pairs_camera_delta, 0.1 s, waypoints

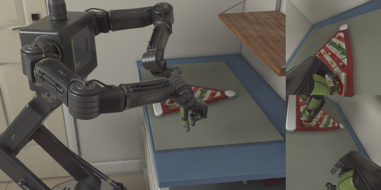R 167 106 1306, 5 89 45, 58 -39 71, 12, tips 15 28 124, 15 66 126, 7 43 74, -10 40 66, -22 39 59. L 120 13 1528, 4 90 44, -63 36 -69, 1, tips 16 -35 124, 17 -57 126, 6 -45 62, -10 -43 56, -22 -41 51. Base. Camera 757, -4 -90 -44

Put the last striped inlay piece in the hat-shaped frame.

R: position x=+0 y=+3 z=-5 rotation rx=-0.2 ry=+0.6 rz=+0.6 grip=+1 thumb thumb_x=+0 thumb_y=-1 thumb_z=+0 index index_x=+0 index_y=+0 index_z=+0 middle middle_x=+0 middle_y=+0 middle_z=+0 ring ring_x=+0 ring_y=+0 ring_z=+0 little little_x=+1 little_y=+1 little_z=+0 | L: position x=+0 y=+10 z=+4 rotation rx=-0.1 ry=-0.4 rz=+0.4 grip=-1 thumb thumb_x=+2 thumb_y=-15 thumb_z=-5 index index_x=+2 index_y=+14 index_z=-6 middle middle_x=+0 middle_y=+0 middle_z=+0 ring ring_x=+0 ring_y=+0 ring_z=+0 little little_x=+0 little_y=+0 little_z=+0 | base forward=+0 left=+0 turn_left=+0.0
